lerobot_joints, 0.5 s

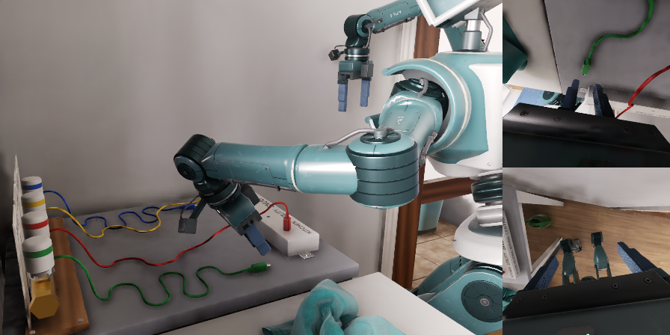R joints 147 26 -122 116 -44 72 -113, 342 -87 236, 0 0 -100, 0 -100 0, 110. L joints 107 111 -112 104 -68 100 -118, 216 469 53, -21 -50 -84, 91 -41 1, 28. Torso joints 314. Base. Camera -273 1049 418, 63 -72 -28, -75 -66 0
{"right_j1.pos": 146.7, "right_j2.pos": 25.8, "right_j3.pos": -122.0, "right_j4.pos": 115.5, "right_j5.pos": -43.8, "right_j6.pos": 72.0, "right_j7.pos": -112.8, "right_grip.pos": 100, "left_j1.pos": 106.5, "left_j2.pos": 110.6, "left_j3.pos": -112.0, "left_j4.pos": 104.1, "left_j5.pos": -68.3, "left_j6.pos": 100.4, "left_j7.pos": -117.8, "left_grip.pos": 25, "t1.pos": 314.4, "forward.pos": 0.0, "left.pos": 0.0, "turn_left.pos": 0.0}

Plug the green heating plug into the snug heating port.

{"right_j1.pos": 146.6, "right_j2.pos": 25.6, "right_j3.pos": -122.0, "right_j4.pos": 115.3, "right_j5.pos": -43.8, "right_j6.pos": 72.0, "right_j7.pos": -112.8, "right_grip.pos": 100, "left_j1.pos": 103.9, "left_j2.pos": 107.9, "left_j3.pos": -118.3, "left_j4.pos": 99.5, "left_j5.pos": -69.0, "left_j6.pos": 93.6, "left_j7.pos": -124.3, "left_grip.pos": 25, "t1.pos": 314.4, "forward.pos": -0.1, "left.pos": 0.0, "turn_left.pos": 0.0}
